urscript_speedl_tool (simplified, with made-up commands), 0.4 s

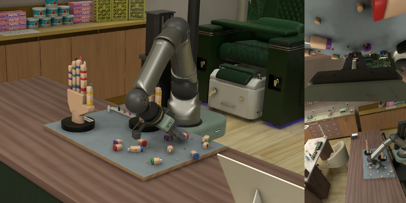R 112 630 1610, 65 65 40, -52 0 85, 18. Base. Camera 670, 1 30 95, 100 -3 0

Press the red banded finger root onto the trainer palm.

speedl(in_tool([-0.066, 0.002, -0.061, 0.02, 0.31, -0.47]), a=5)
rq_move(254)
set_base([0.000, 0.000, 0.000])
